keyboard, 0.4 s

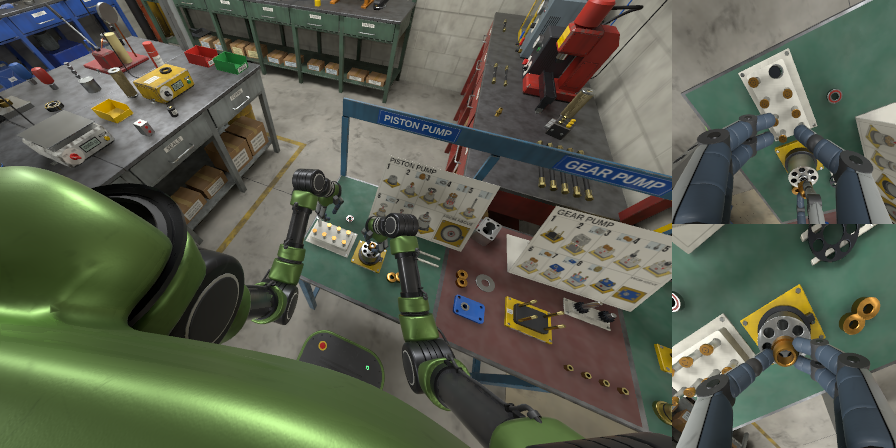R 139 769 389, 0 100 0, 66 0 -75, 19, tips 0 -18 145, 12 18 146, -12 17 147. L -22 711 494, 0 100 0, 80 0 60, 20, tips 0 19 145, 12 -18 146, -12 -18 146. Base. Camera 1700, 0 85 53, 100 0 0

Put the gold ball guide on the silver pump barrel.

R> a1 f10 s1 k1 x15
